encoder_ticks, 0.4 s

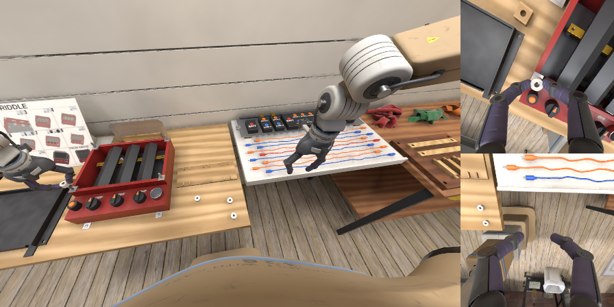R joints 125 37 -126 125 -64 15 -97, 327 -270 1049, -1 0 -100, -1 -100 0, 45, tips 0 -31 146, 0 30 146. L joints 107 58 -124 79 -65 4 -129, 437 521 981, 15 9 -98, 50 -87 0, 14, tips 0 15 145, 0 -16 146. Torso joints 592. Base. Camera 93 -10 1456, 63 -10 -77, -15 -99 0
3471,2474,612,3466,1324,2217,939,45,0,-31,146,0,30,146,3260,2707,633,2947,1312,2093,585,14,0,15,145,0,-16,146,592,0,0,2048

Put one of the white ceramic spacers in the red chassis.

3471,2474,612,3466,1324,2217,939,45,0,-31,146,0,30,147,3241,2707,632,2943,1331,2088,585,0,0,-1,139,0,8,135,592,0,0,2048
